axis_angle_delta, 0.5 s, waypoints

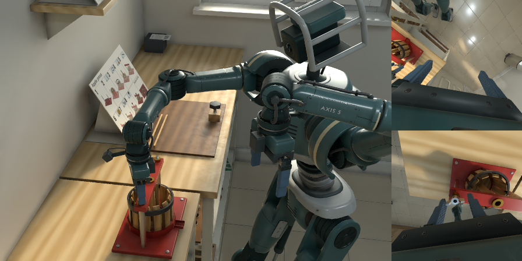R 538 -39 214, 0 3 -100, -12 -99 -3, 50. L 334 319 479, 0 0 -100, 0 100 0, 110. Base. Camera 819 1122 1158, -31 -80 -52, -93 36 1

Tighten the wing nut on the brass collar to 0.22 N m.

right position: 2.3 -3.0 0.1; rotation: 0.09 -0.07 0.99 0.1; gripper: 5.0
left position: 0.0 0.0 0.0
base: 0.0 0.0 0.0
